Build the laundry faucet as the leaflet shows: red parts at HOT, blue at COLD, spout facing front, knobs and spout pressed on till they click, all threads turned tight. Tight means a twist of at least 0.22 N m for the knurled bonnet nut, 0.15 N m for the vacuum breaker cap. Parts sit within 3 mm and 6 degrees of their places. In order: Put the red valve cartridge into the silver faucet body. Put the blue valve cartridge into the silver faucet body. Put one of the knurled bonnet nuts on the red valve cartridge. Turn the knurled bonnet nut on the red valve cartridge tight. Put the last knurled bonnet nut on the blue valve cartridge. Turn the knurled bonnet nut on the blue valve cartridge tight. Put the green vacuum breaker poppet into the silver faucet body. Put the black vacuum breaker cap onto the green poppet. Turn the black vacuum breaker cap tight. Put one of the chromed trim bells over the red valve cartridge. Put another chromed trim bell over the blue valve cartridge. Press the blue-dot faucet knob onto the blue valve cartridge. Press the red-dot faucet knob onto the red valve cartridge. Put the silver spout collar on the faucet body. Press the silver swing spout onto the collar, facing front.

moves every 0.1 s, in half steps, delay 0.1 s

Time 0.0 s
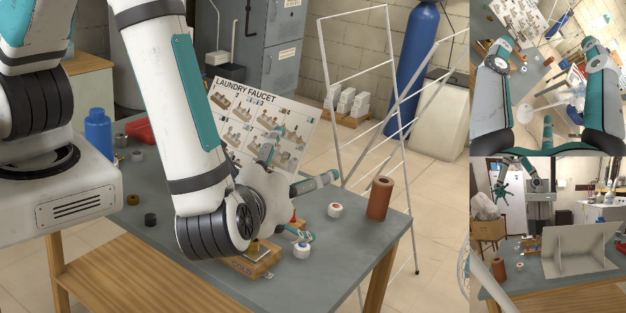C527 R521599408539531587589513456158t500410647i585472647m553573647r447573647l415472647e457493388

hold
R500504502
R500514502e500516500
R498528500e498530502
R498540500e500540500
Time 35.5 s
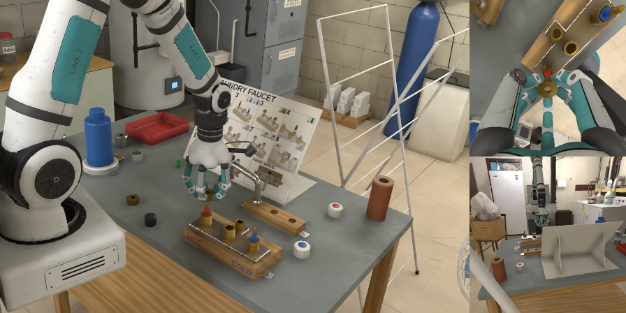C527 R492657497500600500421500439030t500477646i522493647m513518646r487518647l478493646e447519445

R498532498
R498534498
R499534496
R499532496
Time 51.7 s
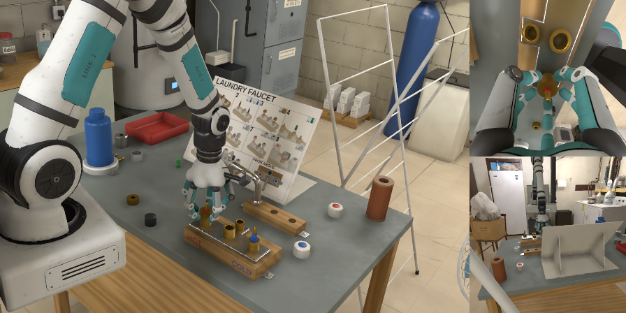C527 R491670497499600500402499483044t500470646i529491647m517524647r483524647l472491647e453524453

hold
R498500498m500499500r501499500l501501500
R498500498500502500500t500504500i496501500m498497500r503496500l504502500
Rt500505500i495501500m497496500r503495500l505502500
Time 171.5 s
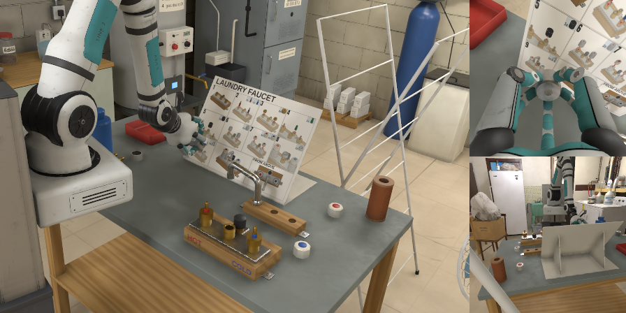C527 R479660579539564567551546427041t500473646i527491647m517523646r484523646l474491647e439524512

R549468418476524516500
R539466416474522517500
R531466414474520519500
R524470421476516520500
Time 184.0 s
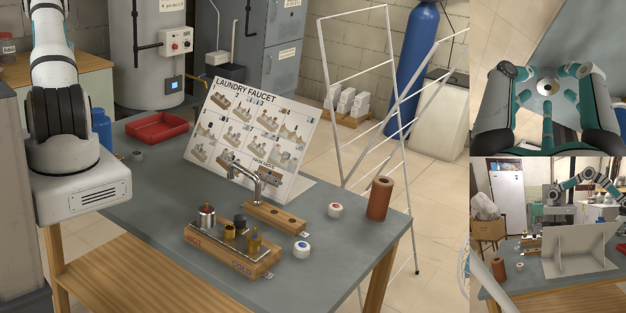C527 R359681620500600500554500416064t500460646i538488646m523532646r476532646l462488646e388556543

R501510496
R501502496
hold
hold
Rt500503500i497501500m498498500r502499500l503501500
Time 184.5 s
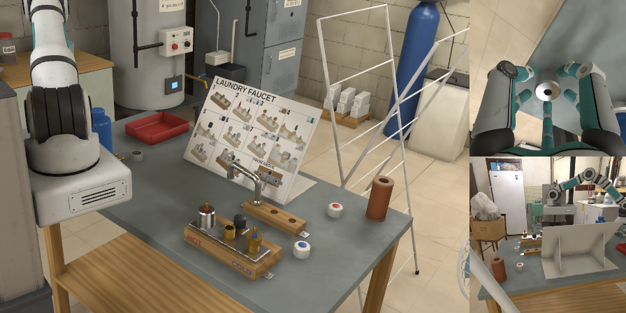C527 R359684620500600500554500416064t500460646i538488646m523532646r476532646l462488646e388558544

Rt500505500i496501500m498497500r503497500l504501500
Rm498497500l504501500
Rt500505500i496501500m498497500r502497500l504501500
Rt500505500i496501500m498497500r502497500l504501500
Rt500505500i496501500m498497500l504501500
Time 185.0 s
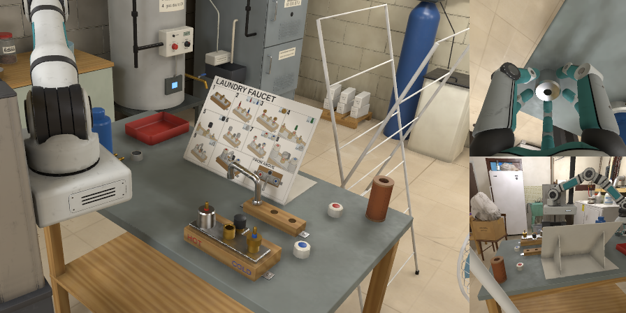C527 R359684620500600500554500416055t500465646i534489646m521529646r479529646l466489646e388558544

Rt500505500i496501500m498497500r502497500l504501500
Rt500505500i496501500m498497500r502497500l504501500
Rt500505500i496501500m498497500l504501500
Rt500505500i496502500m498497500r502497500l504501500
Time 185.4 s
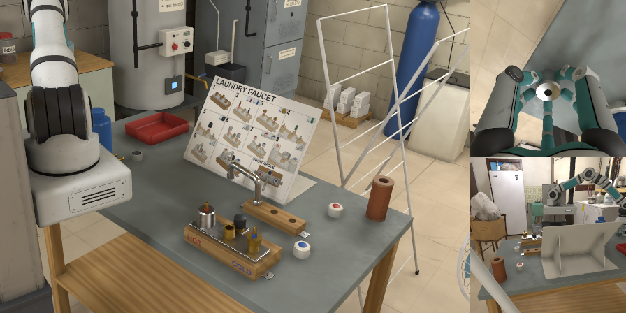C527 R359684620500600500554500416046t500472646i529490646m519526646r481526646l471490646e388558544

Rt500499500i496502500m500501500r499501500l504502500
Ri496502500l499500500
Rt500504498i497501498m497496498r502497498l504501498
Rt500509497i492502496m494491497r506492497l509503496
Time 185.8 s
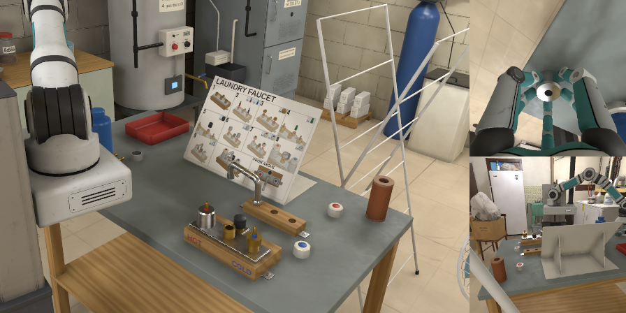C527 R359684620500600500554500416046t500472647i526492647m518526647r481526646l472491647e388558544

Rt500511496i489503494m492488495r508489495l513504494
hold
R500488498
R500470498
R510454502506498501500
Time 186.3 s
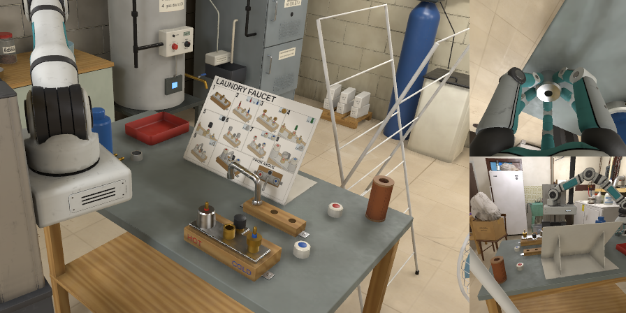C527 R359683620500600500554500416041t500475646i525492646m518524646r482525646l474492646e388558544

R525442505513496505500
R547440511523496507500
R570450518529498508500
R586460521531498506500
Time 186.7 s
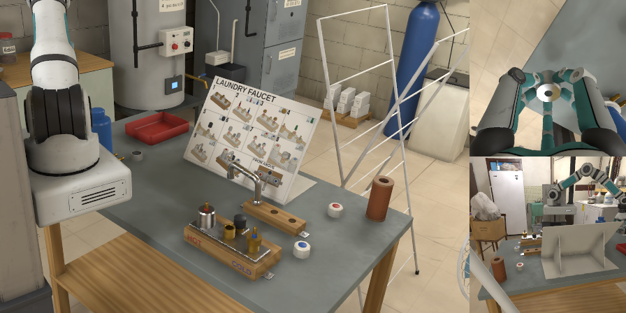C527 R365672622497599510555510417041t500475646i525492646m518524646r482525646l474492646e393547539

R592468520532498504500
R593472516531500500500
R595476513531500498500
R596480507531500498500
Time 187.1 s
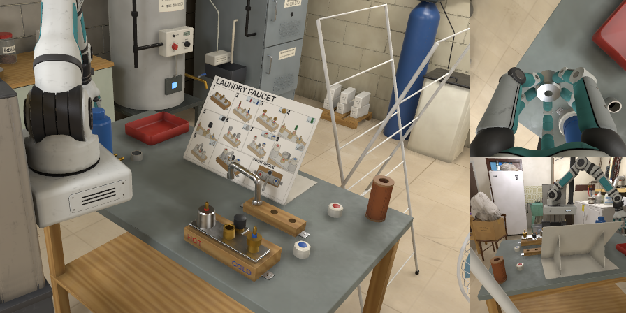C527 R384665627494594533555531423041t500475646i525492646m518524646r482525646l474492646e403537532

R598484501529500496500
R599486495528500491500i491504496m492490494l511503495
R598488487526502491500
R600490479527502489500
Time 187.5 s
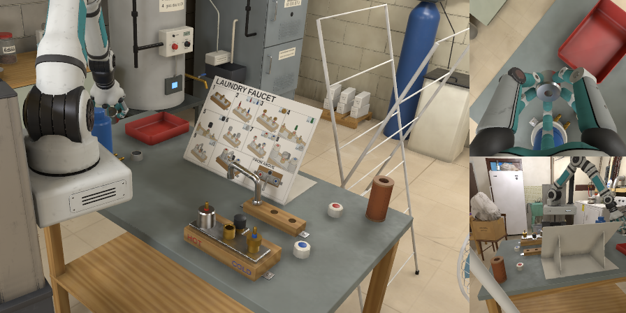C527 R405661629497585553557545431041t500475646i525492646m518524646r482525646l474492646e412531528

R606492470525502485500
R607494462524504482500
R603496455522504482500
R600498451518504481500
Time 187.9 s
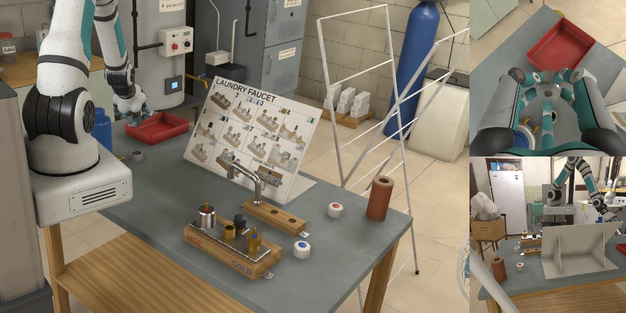C527 R427659623505573568561551440041t500475646i525492646m517524646r482525646l474491646e420529524

R596500446514506480500
R593498443512508480500
R589498440510508480500i491502496m492490495r509490495
R588498436506508479500
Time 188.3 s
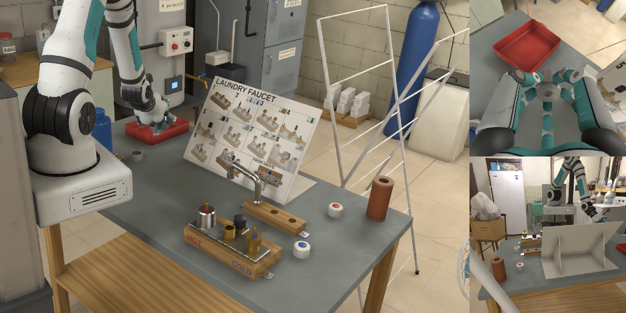C527 R449659612518563575566549443041t500475646i525492646m517524646r482525646l474491646e428528521

R589496434504508478500
R587492434500510480500
R585490433496510481500
R585488433493510482500
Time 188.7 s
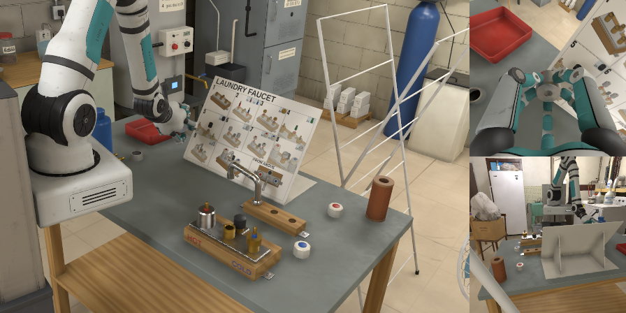C527 R469658598532557576570540440041t500475646i525492646m517524646r482525646l474491646e435527518

R585484433489510484500
R583480433487510485500
R581476431482510488500
R579472430479510492500
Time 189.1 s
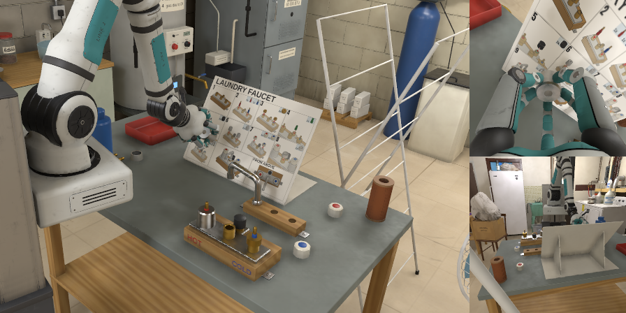C527 R487655584543558569569527433041t500475646i525492646m517524646r482525646l474491646e440524510

R576470427477508493500
R571470422472508496500
R566470417471508500500
R558470412471508504500
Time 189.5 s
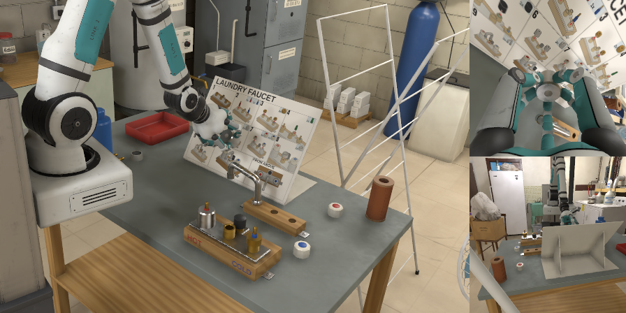C527 R504650567550567555566511426041t500475646i525492646m517524646r482525646l474491646e440518497

R553472407470506508500
R544476403471506511500
R538480400473506511500
R531482398477506514500i492503497l511504496
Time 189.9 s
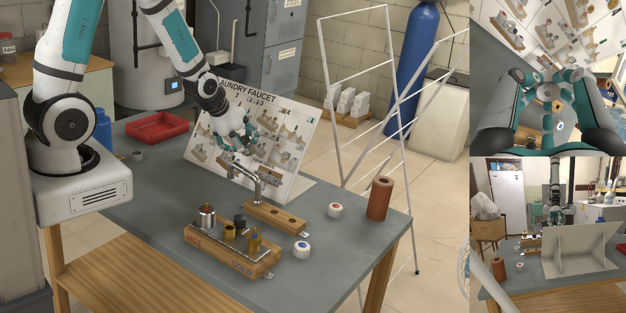C527 R514645550549578539563499423041t500475646i525492646m517524646r482525646l474491646e435515486

R525486395478508516500
R521490394480508516500
R517492395480508516500
R511496396482510519500
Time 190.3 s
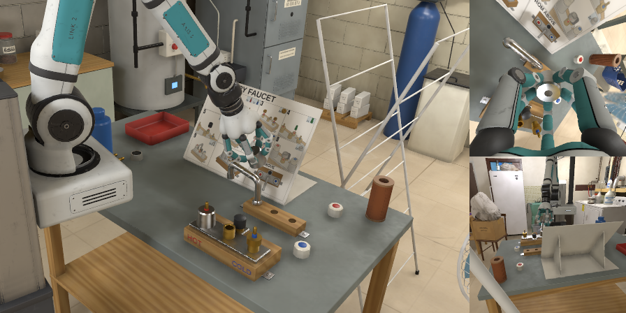C527 R520643528541588523560493420041t500475646i526492646m518524646r482525646l474492646e432513480

R509498396484510519500
R506500397486510520500
R504500397488510520500
R502504396489510522500
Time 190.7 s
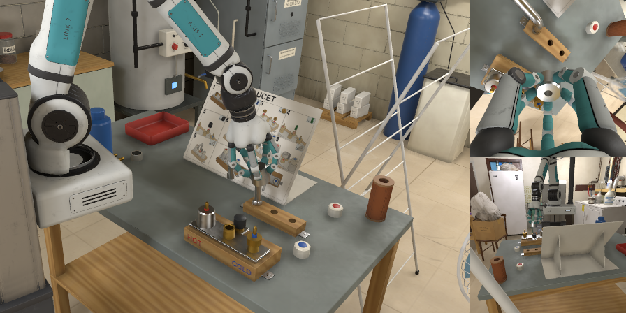C527 R522642503528596509556492417041t500475646i526492646m518524646r482525646l474492646e433513476

R502506398491510525500
R501512404491508527500
R500520416493504527500
R498528440495500524500
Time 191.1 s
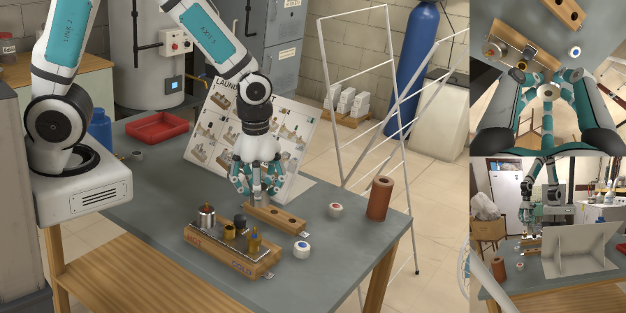C527 R521644481511599502551496414041t500475646i526492646m518524646r482525646l474492646e439514473

R498536471
R499532494
R498516502
hold
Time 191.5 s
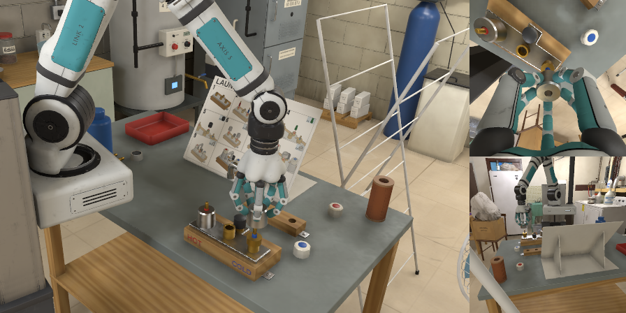C527 R521651473500600500551500414041t500475646i526492646m518524646r482525646l474492646e448517472

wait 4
R498500500
Rt501510496m491491496r508490495l511503495
hold
hold
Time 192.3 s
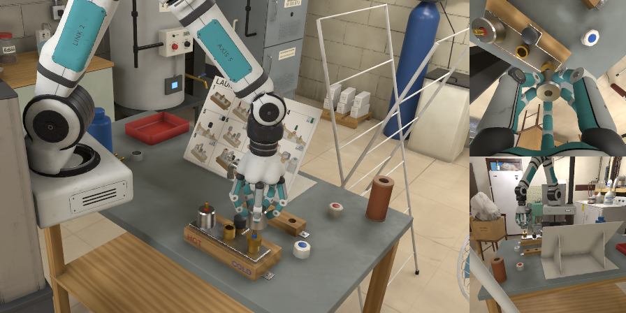C527 R521652473500600500551500414041t500475646i526492646m518524646r482525646l474492646e448517472

R498512502
R497528505502500502500
R497536505
R500538502
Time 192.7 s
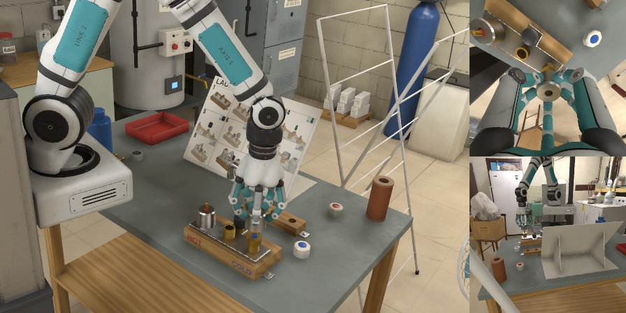C527 R520655474499600500551500414041t500475646i526492646m518525646r482525646l474492646e451518472

R498538500
R498538498
R498538498
R498536500
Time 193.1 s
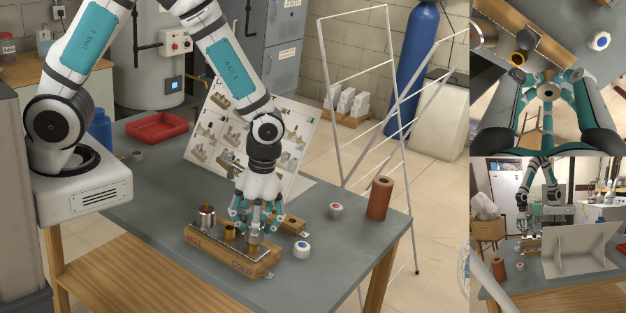C527 R520664474499600500551501414041t500475646i526492646m518525646r482525646l474492646e457521472

R498530500t501510495m491490494
R498520500
R498508500
hold
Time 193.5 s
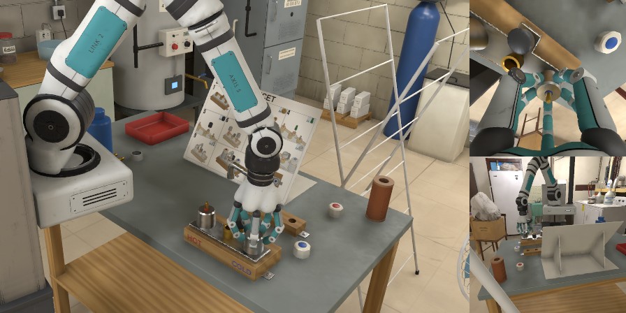C527 R520670474499600500551501414041t500475646i526492646m517525646r482525646l474492646e462524472

hold
R498500498t501507497i494502498m494492497r506492497l508502497
Rt500502499i498501499m498497499r502497499l503501499
Rt500499500i501500500m500501500r500501500l499500500
R498498500m500501500
Ri501500500m500501500r500501500l499500500
Rt500499500m500501500r500501500
Rt500497500i503499500m502502500r498502500l497499500
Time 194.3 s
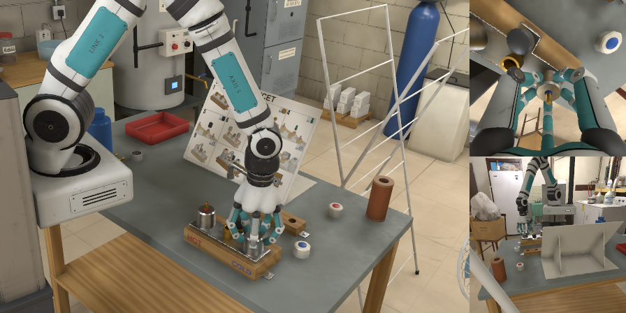C527 R520671474499600500551501414045t500473647i527492646m519526647r481527646l472491647e463524472

Rt500491500i506498500m504506500r495506500l494498500
Rt500491500i507497500m505506500r495506500l494498500
Rm503504500r497504500l495498500
Rm501501500r499501500
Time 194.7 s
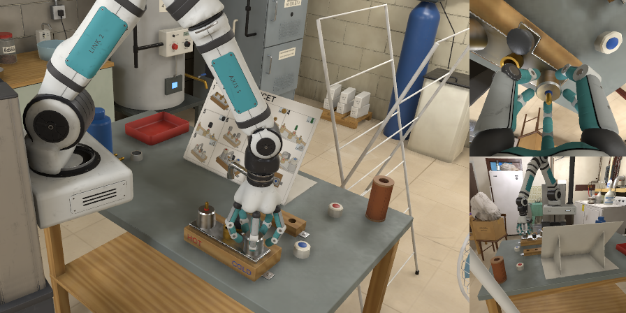C527 R520671474499600500551501414059t500465647i533490646m523531647r477532646l467490647e463524472

Rm499499500r501499500
Rm499498500r501498500
Rr502498500
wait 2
R498494498
R498478498
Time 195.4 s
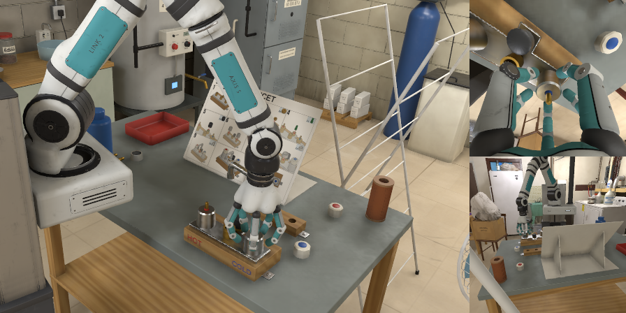C527 R520671474499600500551501414058t500463647i535489646m522530647r478530646l465489647e463524472

R502458500500502500500
R516440513500508500500
R533436527500514500500
R557464540500518500500
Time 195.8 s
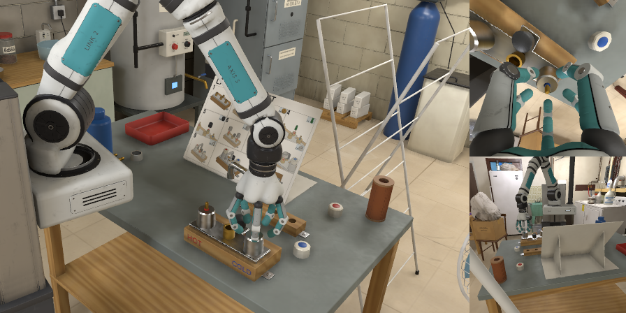C527 R521664474499600500550501414058t500463647i535489646m522530647r479530646l465489647e457521473

R579500544500518498500
R592530539500516498500
R592544529500514498500
R582552520500510498500
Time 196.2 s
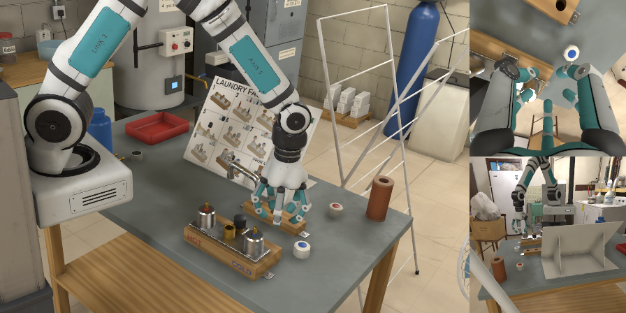C527 R538661484500600500538500407058t500463647i535489646m522530647r479530646l465489647e466527476

R568556516500506500500
R539552508
R510544502
R496524499
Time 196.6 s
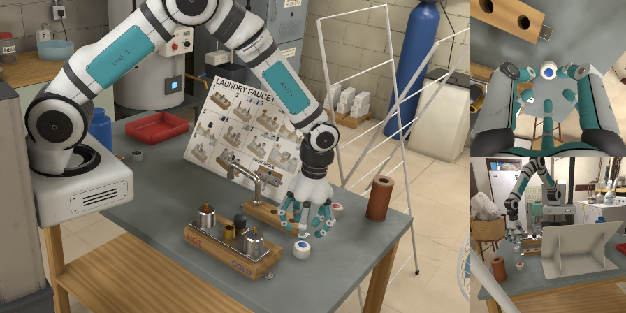C527 R553673487499600500533500405058t500463647i535489646m522530647r479530646l465489647e480539479

hold
hold
R502514502
R503530505
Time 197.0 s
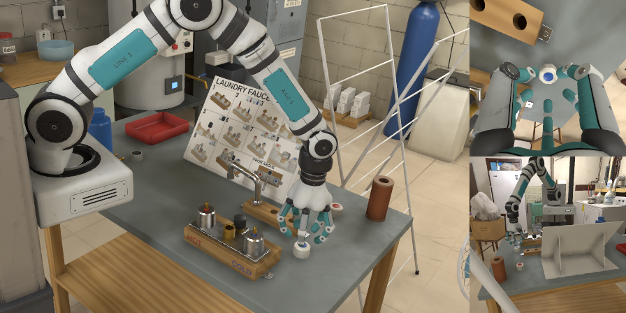C527 R553676487500600500533500405058t500463647i535489646m522530647r479530646l465489647e481541479

R501540504
R500538502
R498532502
R498522500
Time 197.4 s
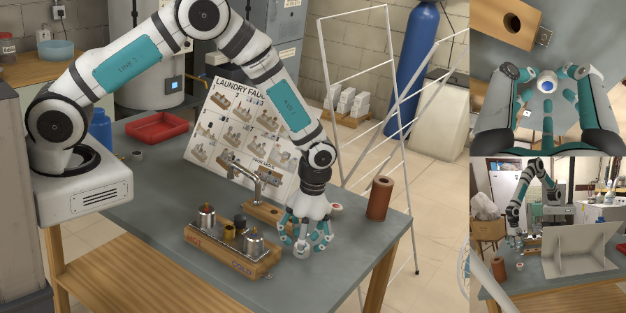C527 R553684488500600500533500405058t500463647i535489646m522530647r479530646l465489647e485546480

R498510500
R498502500
hold
hold
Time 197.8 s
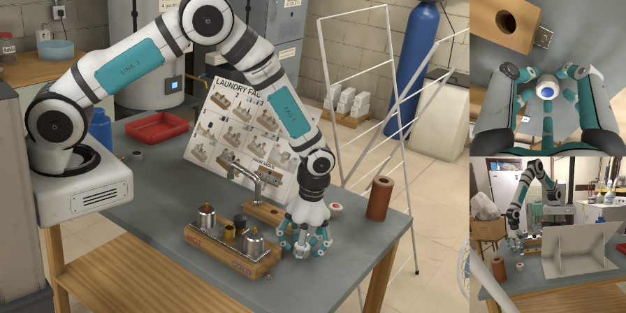C527 R553687488500600500533500405058t500463647i535489646m522530647r479530646l465489647e487547480

Rt500502500i499500500m499499500r500499500l502501500
Rt500505500i496501500m497496500r502496500l505502500
hold
Rt500505500i496502500m497496500r502497500l505501500
Rt500505500i496502500m497496500r503497500l505501500
Rt500505500i496501500m497496500r503497500l505501500
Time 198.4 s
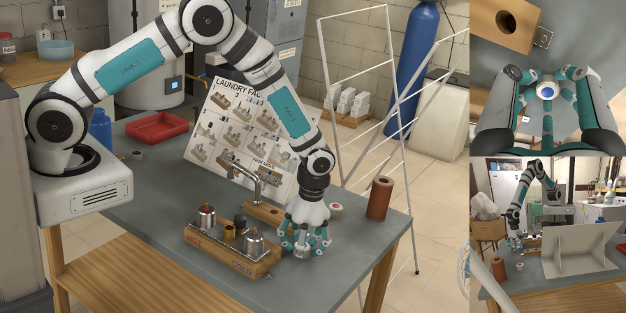C527 R553687488500600500533500405048t500469647i531490646m519526647r481526646l470490647e487547480

Rt500505500i496501500m497496500r503497500l505502500
Rt500505500i496501500m497496500r502496500l505502500
Rt500505500i496501500m499500500r502496500l501500500
Rt500500499i496501500r499500500
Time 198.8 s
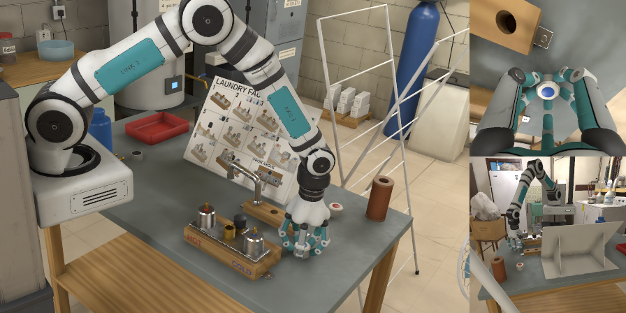C527 R553687488500600500533500405040t500474647i526491646m517523647r483524647l474491647e487547480

Rt500499499i495502500m500500499l500500499
Rt500506497i494502497m495492496r505493497l509503496
Rt500515494i484505492m488483491r512484491l520507490
Rt500522489i474508483m482476484r518476484l530510483
R498496500t500522488i473509482m481475482r518475482l530510481
R498480500r517475483l530509482
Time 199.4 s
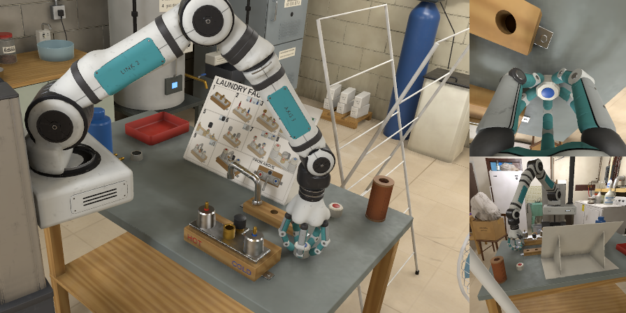C527 R553687488500600500533500405036t500476646i523493646m516521646r484522646l475492646e487547480

R496462497i474508484m482476483
R485440491501500496500
R473424484502500492500r518476483
R456418475502498490500
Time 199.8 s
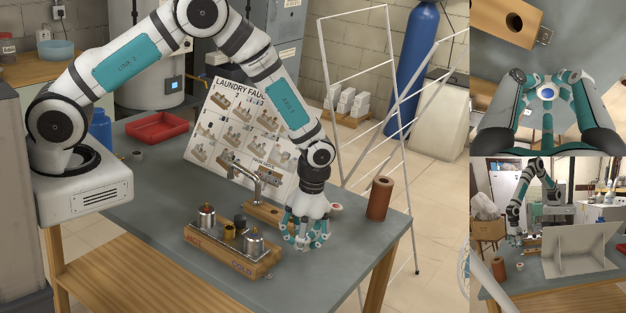C527 R552680488501600500533500406035t500477646i523493645m516521646r484522646l475492646e483542479

R443422468502498492500
R438424465
R435426469500500502500
R431432468499500506500
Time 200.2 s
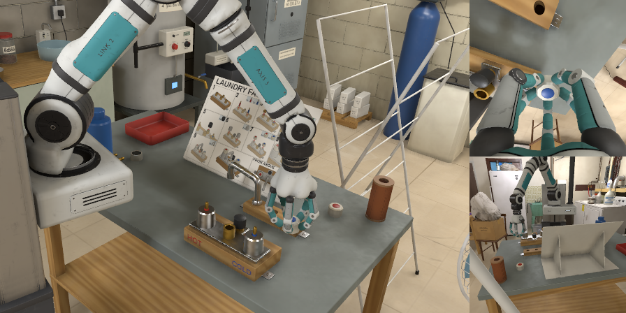C527 R543665483507600501534499406035t500477646i523493645m516521646r484522646l475492646e466527475

R427440467498500508500
R427462469498500510500
R436488473498500510500
R463514482
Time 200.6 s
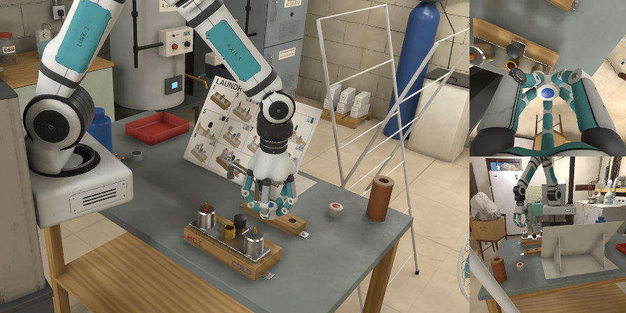C527 R528651476504600501534500406035t500477646i523493645m516521646r484522646l475492646e450518472

R487530493i475508485m481477483l530508482
R498524500
R500506500500502502500
hold
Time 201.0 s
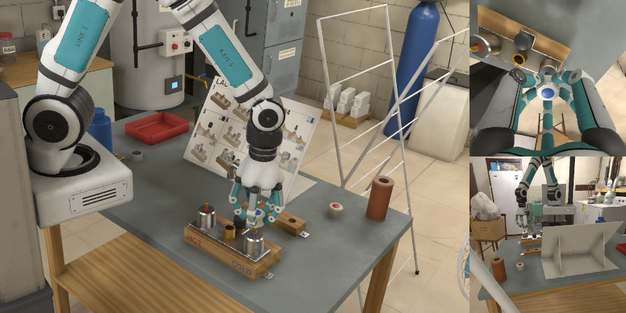C527 R521655473500600500534500406035t500477646i523493645m515521646r484522646l475492646e451518472

R498498498500500500500
R500500500
R500504500
R498506502
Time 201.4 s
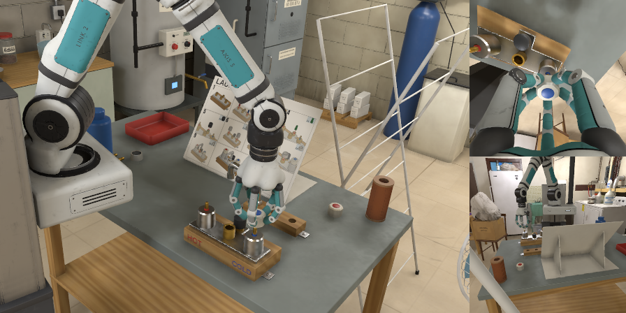C527 R521655473500600500533500406035t500477646i523493645m515521646r484522646l475492646e451518472

R498508502500500498500
R498508500
R498508500
R500508500t500522488i476507486
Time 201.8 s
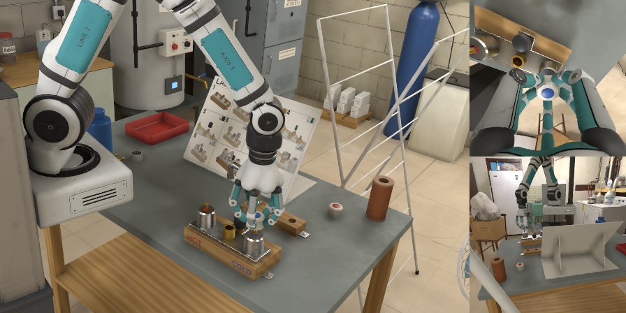C527 R521657474500600500533500406035t500477646i523493645m515521646r484522646l475492646e452519472

R500508500
R498510500
R498510500
R498508498
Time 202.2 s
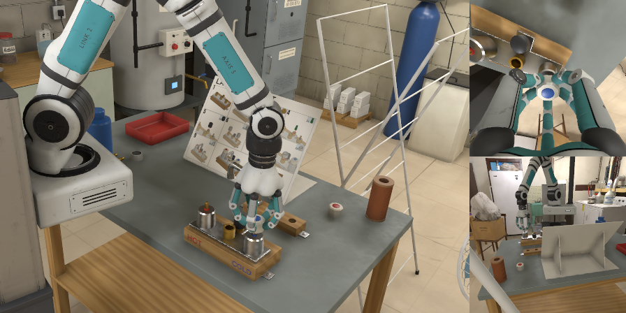C527 R521660474500600500533500406035t500477646i523493645m515521646r484522646l475492646e454520472

R500508498
R498508500
R498508500
R498508498
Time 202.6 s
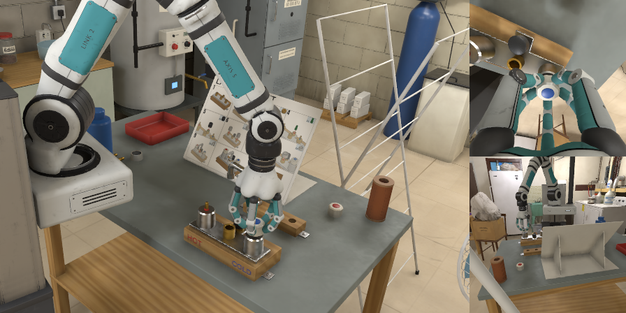C527 R521662474500600500533500406035t500477646i523493645m515521646r484522646l475492646e455520472

R498510498
R498510500
R498512500
R498514498
